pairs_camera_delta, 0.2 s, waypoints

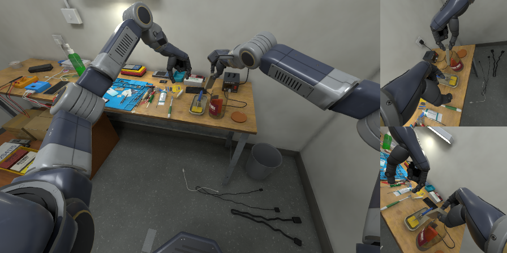R 96 -213 596, -16 38 91, -24 -91 34, 1, tips 15 34 124, 16 56 125, 6 45 62, -11 43 56, -22 42 50. L -40 -199 602, 4 74 68, -87 36 -34, 30, tips 15 -16 124, 15 -78 126, 7 -44 74, -10 -40 66, -21 -39 60. Camera 546, 0 -69 -73

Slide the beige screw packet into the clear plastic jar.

R: position x=+20 y=-10 z=+11 rotation rx=-7.6 ry=+5.3 rz=+1.2 grip=-1 thumb thumb_x=+2 thumb_y=+15 thumb_z=-5 index index_x=+3 index_y=-16 index_z=-7 middle middle_x=+0 middle_y=+0 middle_z=+0 ring ring_x=+0 ring_y=+0 ring_z=+0 little little_x=+0 little_y=+0 little_z=+0 | L: position x=-19 y=+2 z=+9 rotation rx=+1.9 ry=+0.0 rz=+1.4 grip=-1 thumb thumb_x=+0 thumb_y=+0 thumb_z=+0 index index_x=+0 index_y=+0 index_z=+0 middle middle_x=+0 middle_y=+0 middle_z=+0 ring ring_x=+0 ring_y=+0 ring_z=+0 little little_x=+0 little_y=+0 little_z=+0
